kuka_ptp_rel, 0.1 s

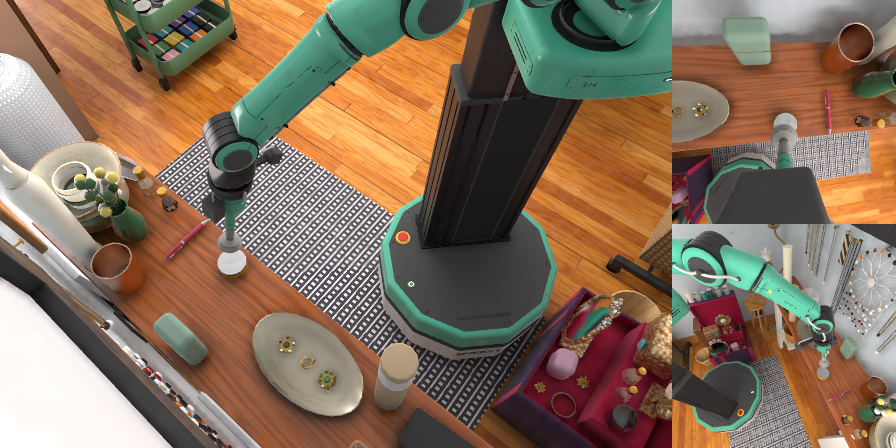R joints 74 76 3 47 -2 41 -28, 221 -626 105, 5 -21 -98, -71 -70 11, 40. Torso joints 832. Camera 662 -446 918, -49 2 -87, 9 100 -3

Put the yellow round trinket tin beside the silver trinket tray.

PTP_REL {A1 0.00, A2 -0.16, A3 0.10, A4 0.03, A5 0.00, A6 0.03, A7 0.00}
SET_torso({t1 -3.8})
